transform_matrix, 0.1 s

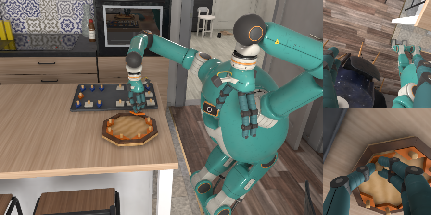R 451 -147 62, -2 7 -100, -42 91 7, 3, tips 0 -11 145, 12 10 146, -12 8 147. L 336 425 321, 0 0 -100, 0 -100 0, 126, tips 0 75 145, 12 -74 147, -12 -74 147. Base. Camera 752 968 702, -31 -82 -48, -94 34 3
right matrix: -0.908 -0.419 -0.020 0.451 -0.419 0.905 0.069 -0.147 -0.010 0.071 -0.997 0.062; gripper: 0.003; thumb: 0.000 -0.011 0.145; index: 0.012 0.010 0.146; middle: -0.012 0.008 0.147
left matrix: 1.000 0.000 0.000 0.336 0.000 -1.000 -0.001 0.425 0.000 0.001 -1.000 0.321; gripper: 0.126; thumb: 0.000 0.075 0.145; index: 0.012 -0.074 0.147; middle: -0.012 -0.074 0.147
base: 0.000 0.000 0.000

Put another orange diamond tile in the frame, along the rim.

right matrix: -0.908 -0.419 -0.020 0.452 -0.420 0.905 0.069 -0.146 -0.010 0.071 -0.997 0.059; gripper: 0.000; thumb: 0.000 -0.009 0.145; index: 0.012 0.009 0.146; middle: -0.012 0.007 0.147
left matrix: 1.000 -0.001 0.000 0.336 -0.001 -1.000 -0.001 0.425 0.000 0.001 -1.000 0.321
